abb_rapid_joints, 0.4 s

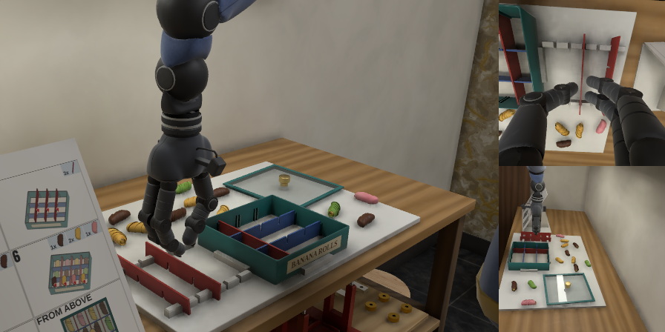R joints 104 4 -116 104 -64 7 99, 640 139 86, -1 -1 -100, 1 100 -1, 12, tips 0 -18 176, 15 17 178, -15 16 178. Torso joints 661. Base. Camera -30 718 533, 63 -69 -34, -72 -69 5
MoveAbsJ [103.6,4.3,-115.6,104.4,-63.6,7.3,99.1], vmax, fine, tool0;
g_MoveTo 12.0;
Set_thumb [0.0,-18.0,176.4];
Set_index [15.2,16.6,178.2];
Set_middle [-15.2,16.2,177.8];
Set_torso [660.6];
Set_base [0.0,0.0,0.0];

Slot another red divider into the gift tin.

MoveAbsJ [103.0,4.2,-115.9,104.3,-63.3,6.6,99.0], vmax, fine, tool0;
Set_thumb [0.0,-17.2,176.3];
Set_index [15.2,16.7,178.1];
Set_middle [-15.2,16.8,177.8];
Set_base [0.0,0.1,0.0];
